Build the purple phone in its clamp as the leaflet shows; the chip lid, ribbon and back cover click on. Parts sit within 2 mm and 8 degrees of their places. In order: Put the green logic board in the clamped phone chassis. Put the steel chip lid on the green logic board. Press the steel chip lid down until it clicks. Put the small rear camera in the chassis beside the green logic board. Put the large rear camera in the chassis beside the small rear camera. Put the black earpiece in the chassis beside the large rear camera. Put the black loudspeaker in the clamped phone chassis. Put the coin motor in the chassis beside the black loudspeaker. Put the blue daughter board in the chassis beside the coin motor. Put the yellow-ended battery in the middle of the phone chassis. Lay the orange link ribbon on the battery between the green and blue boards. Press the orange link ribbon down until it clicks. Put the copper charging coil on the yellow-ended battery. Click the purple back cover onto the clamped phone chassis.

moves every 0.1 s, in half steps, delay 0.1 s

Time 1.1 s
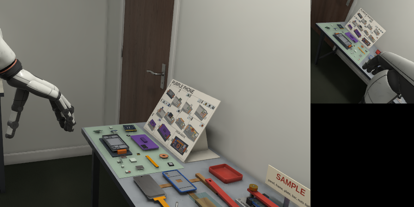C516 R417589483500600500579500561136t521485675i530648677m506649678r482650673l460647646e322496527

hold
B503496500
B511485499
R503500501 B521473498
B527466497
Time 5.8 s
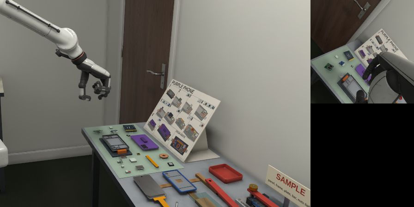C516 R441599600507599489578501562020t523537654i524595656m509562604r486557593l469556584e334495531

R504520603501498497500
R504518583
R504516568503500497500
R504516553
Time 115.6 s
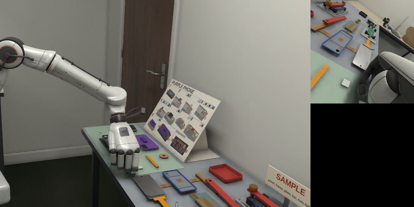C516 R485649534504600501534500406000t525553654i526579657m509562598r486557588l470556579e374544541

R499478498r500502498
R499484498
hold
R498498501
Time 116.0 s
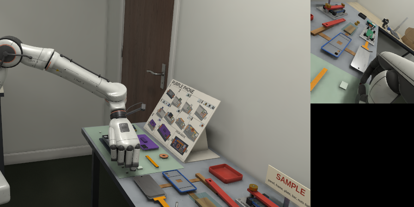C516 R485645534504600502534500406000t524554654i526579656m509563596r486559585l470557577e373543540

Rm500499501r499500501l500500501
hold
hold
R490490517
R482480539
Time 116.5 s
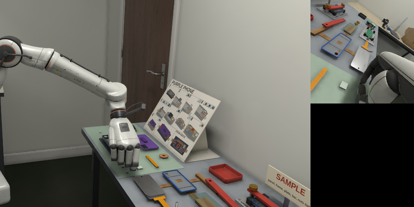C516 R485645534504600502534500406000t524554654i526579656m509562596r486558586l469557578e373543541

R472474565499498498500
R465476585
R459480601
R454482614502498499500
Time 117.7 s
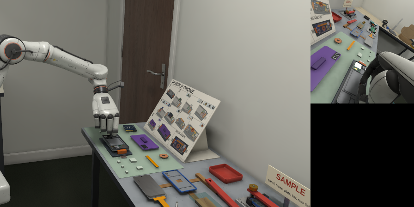C516 R461638596507600501536499407000t524554654i526579657m510563593r486559583l469558575e365544559

R485520535
R491518519
R495510509
R498502501t500503499i500498499m500500501
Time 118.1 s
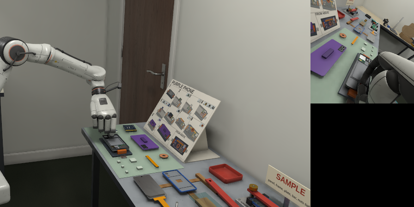C516 R457642605507600502537499407000t525553655i526579657m510563591r486560582l469559575e366546564

Rm500500503r500499501l501499501
Rr500499502l501499502
Rt500502499m499500503r500499503l501499502
hold
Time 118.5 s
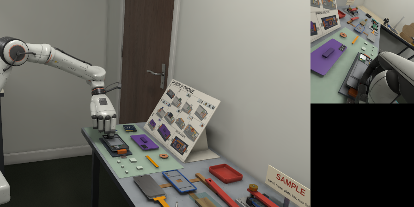C516 R457642605507600502537500407000t524554655i526579657m510563594r486559583l469558576e366546564

hold
Rt500501499i500499499
Rt500501500i500499500m501500499r500500499
Rt500499500i500501500
Rt500498500i500502500
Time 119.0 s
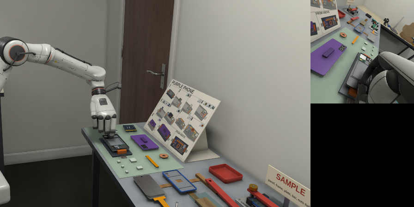C516 R457642605507600503537500407000t524554654i526579657m509563595r486559585l470557577e366546564

Rt500497500i500504500m500500501r500500501
Rt500496500i499504500m499500503r500499503l500499502
Rm499499508r500498504l501498504
Rr500498505l501498504
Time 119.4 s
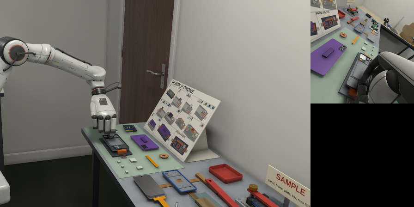C516 R457642605507600503537500407000t524551655i526582657m510563595r486558585l470557577e366546564

R499496498m500500506r500499504l501499503
R499490498r500500503l500500503
R496486495m500501503r500500503
R486484493m500500502r500501502l500500502
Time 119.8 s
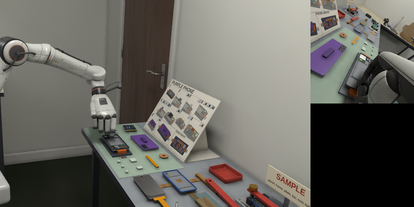C516 R457641605507600503537500407003t524549655i525585657m509562603r486556591l470555582e366546564

R478488490
R475490489
R481494491r499500501
R489496496l500501500
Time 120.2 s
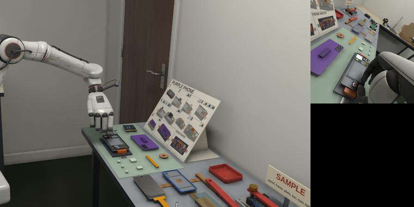C516 R453639603507600503537500407003t524549655i525585657m509561605r486557593l470555584e363544561

R497498497500500500500
R499498498
hold
hold
R502494505499488503500t500495500i499505499
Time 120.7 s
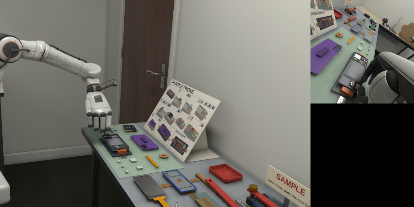C516 R452639603507600503537500407003t524549655i525585657m509561605r486557594l469556584e362543560

R506492515496474506500t500491500i499509499
R509490525494462511500
R511494530491452515500
R513494536489442514500
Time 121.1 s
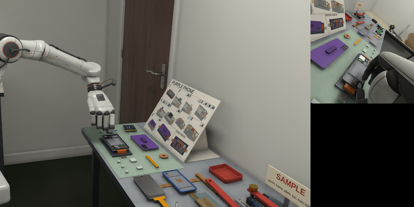C516 R453638606501600500552500415014t524541655i524593656m509562605r486557594l469556584e362543561

R513496540488438512500t500499500
R512498543485436511500
R513502545484436509500
R511504545484434507500
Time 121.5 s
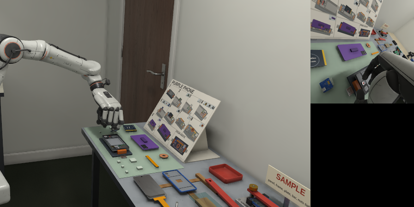C516 R455637614493599488585499447017t524539655i524594656m509562605r486557594l469556584e362544563

R510504544483436505500
R508504542481438502500
R508506542482436499500
R506508539484442498500
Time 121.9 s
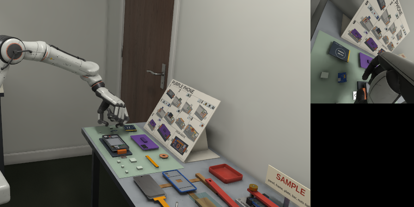C516 R458638623498595470600500492017t524539655i524594656m509562605r486557594l469556584e362545565

R506508533488450497500
R503508527489458496500
R501508522492466497500
R500508515497476497500
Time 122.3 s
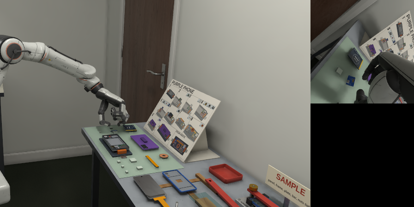C516 R460640631513591460595500531017t524539655i524594656m509562605r486557594l469556584e361545566

R500508511498484496500
R500506504499492498500
hold
R501498497
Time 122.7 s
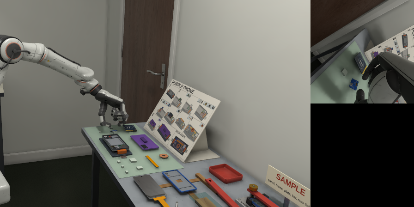C516 R461642634520589459590500544017t524539655i524594656m509562605r486557594l469556584e360545566

R501496497502500499500
hold
hold
hold
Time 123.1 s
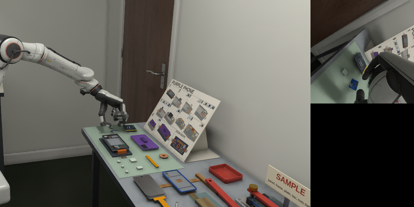C516 R461642634520589460590499544017t524539655i524594656m509562605r486557594l469556584e360545565

R497514503500502504500
R495526509499502507500
R495528509
R497520503501500502500
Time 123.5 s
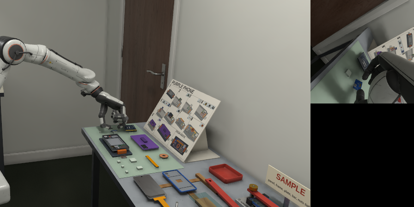C516 R460646635517589459590503543017t524539655i524594656m509562605r486557594l469556584e362546567

hold
hold
R498498496
hold
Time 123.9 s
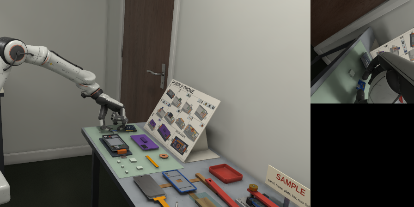C516 R460648635517590459590503543017t524539655i524594656m509562605r486557594l469556584e363547569

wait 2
Rt500506500i500495500
hold
Ri500495500
Ri500495500
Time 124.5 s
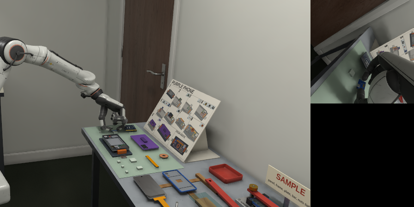C516 R460648635517590459590503543013t524542655i524591657m509562605r486557594l469556584e363547568

Rt500496500i500499500
Rt500499499i500498499m500500499r500500499l501500499
Rt501501499i501497498m500500495r500500496l501501496
Rt501504499i501495498
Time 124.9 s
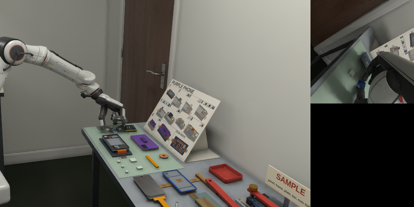C516 R460648635517590459590503543011t524542654i525588657m509561605r486557594l469556584e363547568

Rm500500495r500500496l501501496
Rt500504499m500500495r500500496l501501497
Ri500497499r500501496l501501497
R499498498m500500496r500501496l500501497
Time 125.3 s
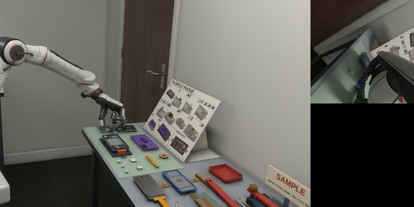C516 R460648635517590459590503543010t524543655i525586656m509562598r486557588l470557579e363547568

R499496498m500500496r500501496l500501497
R499494498
R499492498m500501498r500501497l500500498
R499490498
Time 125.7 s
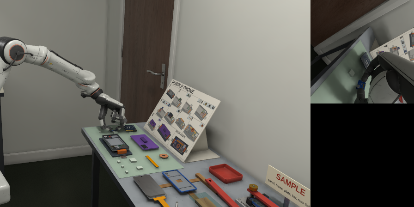C516 R460647635517590459590503543010t524543655i525586656m509562593r486558584l469559576e362547568

R499488498m500501499r500502498
R499484498
R499482498
R499482498
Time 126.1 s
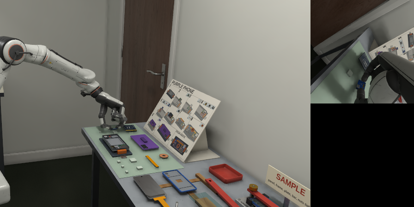C516 R460645635517590459590503543010t524543655i525586656m509563592r486560581l469558574e362547568

R501486497
hold
R499496498
hold
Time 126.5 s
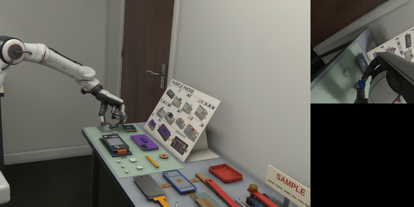C516 R460643635517590459590503543010t524543655i525586656m509563592r486560581l469558574e362546567

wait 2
R505488481508502503500
R508480459518502507500
R510476434532504512500
R510480419540506517500
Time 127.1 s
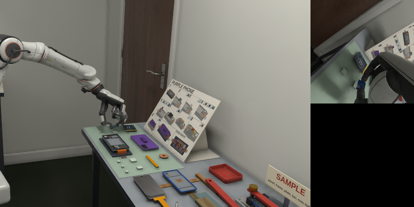C516 R461641632514592464590503543010t524543655i525586656m509563592r486560581l469558574e360544563

R511484416540508517500
R512490418540508515500
R510502428534506513500t501505498i500498500
R509510441526504510500
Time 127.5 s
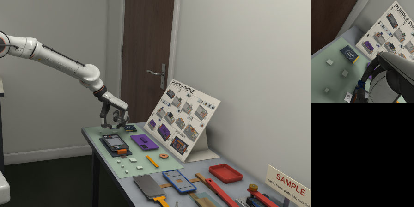C516 R462639616502600492592502539010t524543655i525586656m509563592r486560581l469558574e355537547

R505514463518504505500
R502516479510504502500
R499510492i501495498
Rt500502500
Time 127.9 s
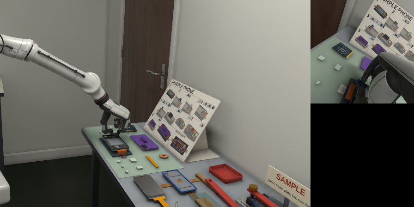C516 R464641609497600506593501537006t524546653i525585656m509563592r486560581l469558574e354536542

Rt500499502i500500501m500499512r500497511l501497509
R500498500t500503502i500497502m500499514r500497513l501497511
Rt500504501
Rt500505500i501495500
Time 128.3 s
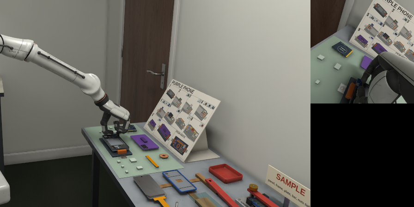C516 R464642608497600507593501537003t525548654i526583657m509561602r486557591l470555582e354537542

Rt500504500i501494500
Rt500504500i501494499
Rt500504500
Rt500499500i500499500
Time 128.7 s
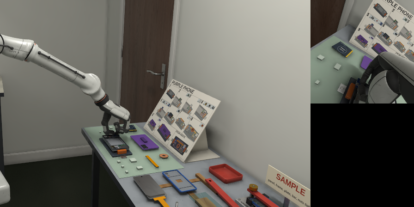C516 R464642608497600507593501537000t525554655i527576657m509562605r486557594l470555585e354537542

R499496498t500501499i500497499m499500499r500500499l500500499
R503476488t500503498i500495498m500499495r500500496l501500496
R508448474r500500496l501501496
R510432467t500504499m500500495r500500496l501501496
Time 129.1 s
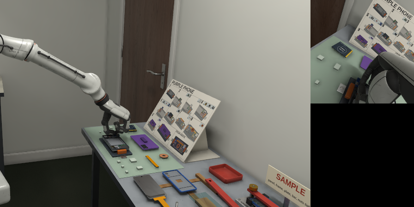C516 R464640607497600506593501537000t525555654i527573656m509561603r486557592l470555583e354536542

R510432469m500500495r500500496l501501496
R508456479m500500496r500500496
R502482490t500503499i500499499m500500496r500501496l500501497
Rt500502499m500501497
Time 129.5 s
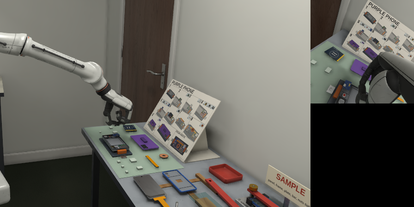C516 R466628601497600507593500537000t524555654i527572657m509561597r486557587l470557578e350535538

Ri500499499m500501499r499502499
Rm500501501l500500501
Rt500501499
Rm500500502r500500501
hold
R500500500i500499499
R500512504501498497500t500498500i500503500m499500502r500500501l501499501
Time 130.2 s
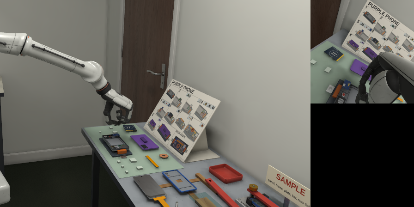C516 R466628601497600506593501537000t524555654i527573657m510562596r486559585l469557577e350535538

R499526512503496497500t500491501i499512500m499499504r500500503l501498504
R498536514503494497500t500485501i498519500m499500508l500499506
R499538513t500487500i498516500m500500507r500500503l500499506
R500534509501496497500m500500503r500500503l500500503
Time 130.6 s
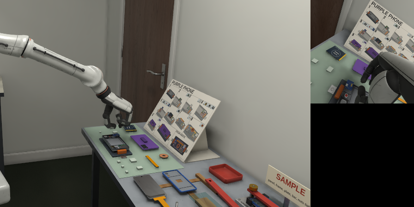C516 R467633603498600507592498539005t524547655i526585656m509561601r486558588l470556581e351536539

R498526505i499503500m500500501r500500503
R499512503r500500503
R498504501502500499500m500500501r500499502
Rr500499502
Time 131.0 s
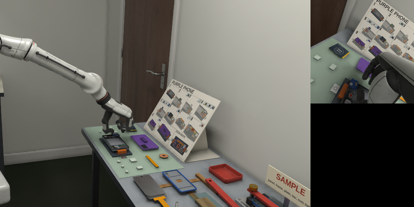C516 R467639605499600508591497541018t524539654i524594656m509562605r486558592l469556584e354536541

hold
hold
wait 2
R495506513499500503500
R490514526497502503500
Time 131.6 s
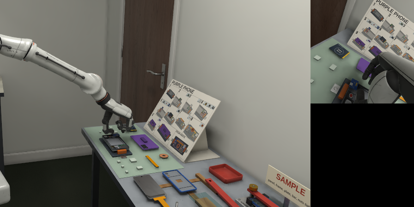C516 R467639605500600508591497541018t524539654i524595656m509562605r486557594l469556584e353536540

R490518522
R494516511
R497510503
hold
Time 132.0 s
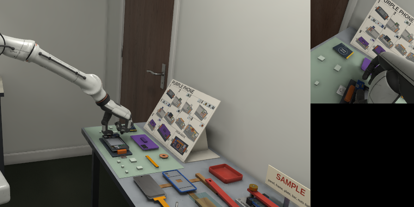C516 R465642609498600507591499540018t524539654i524595656m509562605r486557594l469556584e355537543

hold
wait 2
Rt500505500i500496500
hold
Ri500496500
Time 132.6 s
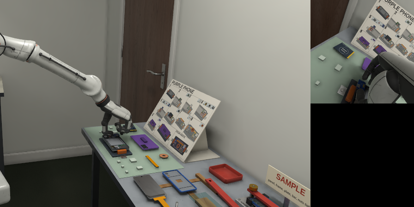C516 R465643610498600507591499540014t524542654i524593657m509562605r486557594l469556584e355537543

Ri500496500
Rt500501500i500495500
Rt500502500i501495500
Rt500503500i500499500
